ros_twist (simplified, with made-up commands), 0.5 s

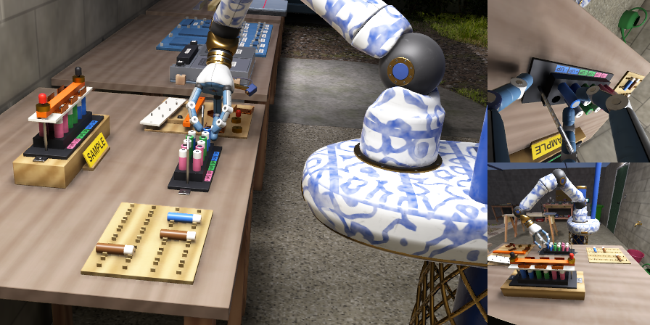R 444 -252 65, 5 58 -82, 11 81 58, 52, tips 0 -62 147, 18 10 147, -18 10 147. Base. Camera 269 1100 557, 6 -92 -39, -99 -9 5

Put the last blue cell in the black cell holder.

twist: {linear: {x: 0.000, y: 0.032, z: 0.133}, angular: {x: -0.15, y: 0.02, z: -0.18}}
gripper: {position: 0.052}
thumb: {thumb_x: 0.000, thumb_y: 0.000, thumb_z: 0.000}
index: {index_x: 0.000, index_y: 0.000, index_z: 0.000}
middle: {middle_x: 0.000, middle_y: 0.000, middle_z: 0.000}
cmd_vel: {linear: {x: 0.000, y: 0.000}, angular: {z: 0.000}}
